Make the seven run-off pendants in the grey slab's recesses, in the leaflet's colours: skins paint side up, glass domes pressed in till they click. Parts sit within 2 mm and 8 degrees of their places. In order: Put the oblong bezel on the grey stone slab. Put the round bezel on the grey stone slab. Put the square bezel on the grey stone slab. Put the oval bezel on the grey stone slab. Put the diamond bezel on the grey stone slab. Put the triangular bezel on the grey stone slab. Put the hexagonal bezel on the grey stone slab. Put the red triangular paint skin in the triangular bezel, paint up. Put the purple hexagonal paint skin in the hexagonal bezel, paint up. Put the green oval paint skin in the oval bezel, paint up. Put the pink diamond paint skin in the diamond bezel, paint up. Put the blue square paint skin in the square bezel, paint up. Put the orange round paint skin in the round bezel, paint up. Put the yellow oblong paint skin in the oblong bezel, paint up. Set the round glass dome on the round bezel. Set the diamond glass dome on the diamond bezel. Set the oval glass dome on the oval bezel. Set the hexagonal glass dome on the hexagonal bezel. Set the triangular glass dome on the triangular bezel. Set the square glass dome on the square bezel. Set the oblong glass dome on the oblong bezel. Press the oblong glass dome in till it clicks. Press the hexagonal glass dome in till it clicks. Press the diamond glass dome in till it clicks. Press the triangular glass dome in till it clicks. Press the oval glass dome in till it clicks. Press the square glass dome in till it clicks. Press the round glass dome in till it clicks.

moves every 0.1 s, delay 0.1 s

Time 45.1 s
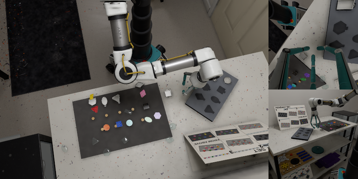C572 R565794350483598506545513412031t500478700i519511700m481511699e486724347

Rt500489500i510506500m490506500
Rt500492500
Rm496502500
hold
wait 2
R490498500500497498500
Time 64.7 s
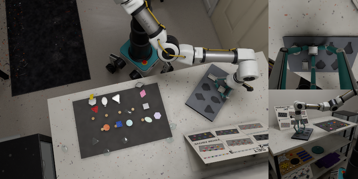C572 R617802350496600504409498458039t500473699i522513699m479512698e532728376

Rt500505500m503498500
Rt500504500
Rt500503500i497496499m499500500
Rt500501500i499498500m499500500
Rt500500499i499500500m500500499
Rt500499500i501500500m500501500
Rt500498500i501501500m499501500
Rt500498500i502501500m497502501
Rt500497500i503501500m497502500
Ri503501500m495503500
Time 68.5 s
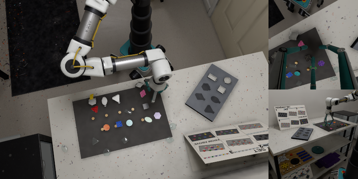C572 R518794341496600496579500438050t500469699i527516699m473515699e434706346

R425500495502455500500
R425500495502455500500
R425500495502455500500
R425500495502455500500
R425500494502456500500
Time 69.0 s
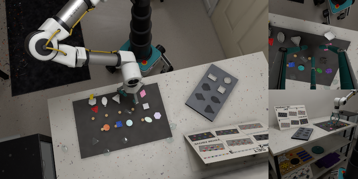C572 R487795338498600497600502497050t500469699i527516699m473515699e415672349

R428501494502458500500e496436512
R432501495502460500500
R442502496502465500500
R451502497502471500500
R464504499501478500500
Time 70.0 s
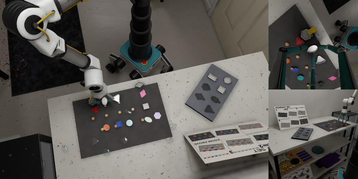C572 R452797334500600500576500565050t500469699i527516699m473515699e415642354

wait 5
R500500502
hold
hold
hold
R501506503500501500500
R501512504500502500500
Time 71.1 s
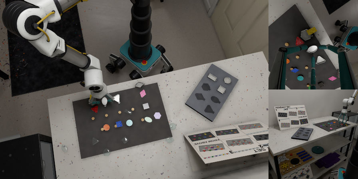C572 R452798335500600500576500565050t500469699i527516699m473515699e415642354

R501516504
R501515503
R501512502
R500509501
hold
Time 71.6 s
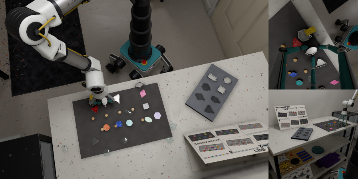C572 R452804335500600500577500564050t500469699i527516699m473515699e414648353

R500502502
hold
hold
Rt500502500i498499500m502499500
Rt500507500i493496500m507497500
Rt500511500i490494500m510495500
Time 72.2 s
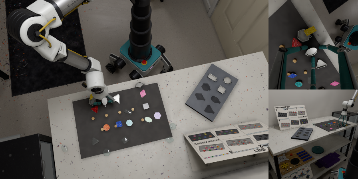C572 R452805335500600500577500564047t500470699i526515699m474514699e414650352

Rt500502500i497498500m502499500
Rt500505499i493496498m507496498
Rt500509497i489494496m512492496
Rt500510497i488493496
Rt500507498i492495497m509494497
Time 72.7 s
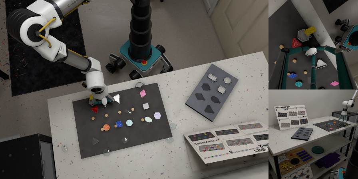C572 R452805335500600500577500564032t500477699i518511698m481512699e414650352

Rt500505499i495496498m507495498
hold
hold
R500491501m506494498
R502482501
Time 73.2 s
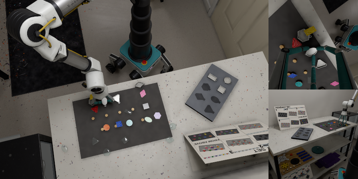C572 R452805335500600500577500564032t500476699i518510698m481512699e414650352

R513474502500498500500
R527472503500496500500
R544478502500494501500
R558485502500492501500
R568492503500490501500
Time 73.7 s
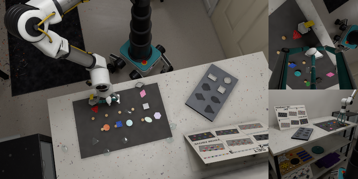C572 R461796335500600500574500567032t500476699i518510698m481511699e415644353

R571494502500489500500
R572495502500489500500
R572495502500489500500
R573496502499489500500
R573496502499489500500e520590497
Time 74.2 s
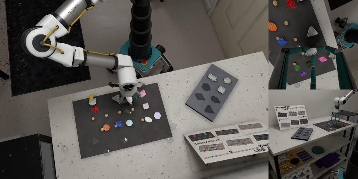C572 R490794336499600500563500578032t500476699i518510698m481511699e415667349

R573497502499490500500
R573497502499490501500
R573498502499489501500
R573497502499489501500i496497499
R573498502500489500500
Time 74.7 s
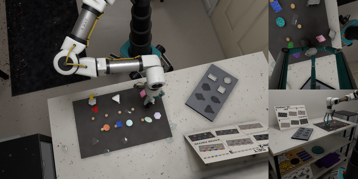C572 R519794336499600500551501586032t500476699i518510698m481511699e429703348

R572498502500489500500
R572499502499489500500
R572499503499489500500
R572500503499489500500
R573500502499489500500
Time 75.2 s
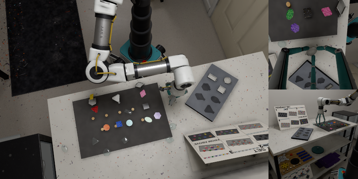C572 R549794337498600500537501593032t500476699i518510698m481511699e456721347

R573500502500489500500
R572500502500489500500
R572501502499490500500
R571501502499490500500t500507498i494496498m507493497
R570502503499490500500t500508498i493495498m508492497
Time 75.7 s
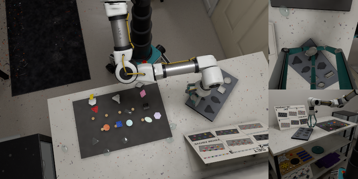C572 R578795337497600500522501597032t500476699i518510698m481511699e487725348

R566502502499490500500t500509497i492495497m510492496
R557503502499491499500t500510497i491494497m510491496
R546505502499493499500
R531508502499495499500
R519510501t500508498i494496498m508493497
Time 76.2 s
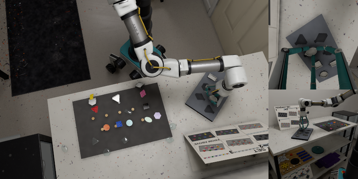C572 R603797337497600500510501599031t500477698i517510698m481511698e513722354

R509508501t500506499i497497499m506494498
R503504501
hold
Ri496497499
hold
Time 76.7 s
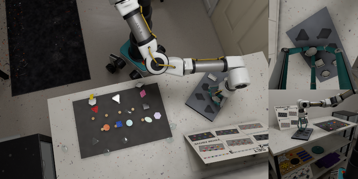C572 R606800337497600499508501600032t500476699i518510698m481511699e518721357

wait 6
R500501501501499500500
R500503502
R500505502
R500504502
hold
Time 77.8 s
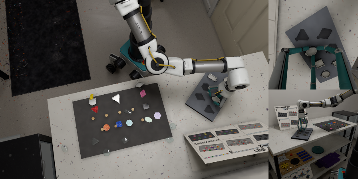C572 R606801337497600500508500600032t500476699i518510699m481511699e518721357

hold
hold
hold
Rt500503499i498499499m503497499
Rt500499500i500500501m500500501
Ri501500500m499500500
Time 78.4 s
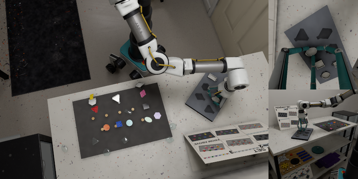C572 R606802337497600500508500600033t500476699i518510699m481511699e518722357

Rt500499500i501501500m499501500
Rt500498500i502501499m498501499
Rt500497500i503501500
Rt500498500i504502500m498501500
Ri504502501m498501501
